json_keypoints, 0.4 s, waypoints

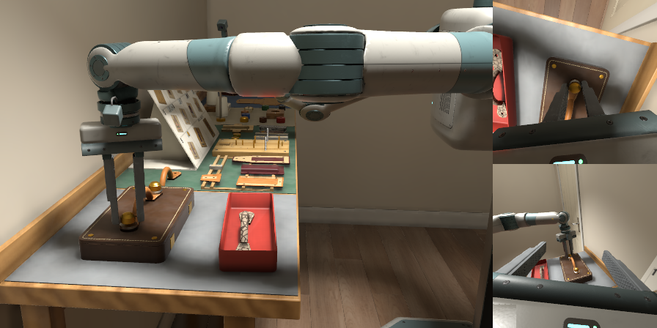R 711 -15 282, 24 97 -7, 93 -25 -26, 128. L 751 400 65, 0 0 -100, 92 38 0, 31. Base. Camera 456 1162 398, 11 -95 -29, -99 -11 0
{"right": {"points": [681.8, -131.5, 290.9, 641.9, 3.3, 301.5, 779.9, -34.1, 263.2]}, "left": {"points": [751.5, 399.7, 185.4, 775.1, 409.3, 65.4, 727.6, 389.7, 65.5]}, "base": [0.0, 0.0, 0.000]}

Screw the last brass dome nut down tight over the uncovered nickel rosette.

{"right": {"points": [681.6, -131.4, 291.1, 641.6, 3.4, 301.6, 779.7, -34.0, 263.5]}, "left": {"points": [751.5, 399.6, 185.6, 753.4, 424.5, 65.5, 749.3, 373.9, 65.7]}, "base": [0.1, 0.0, 0.000]}
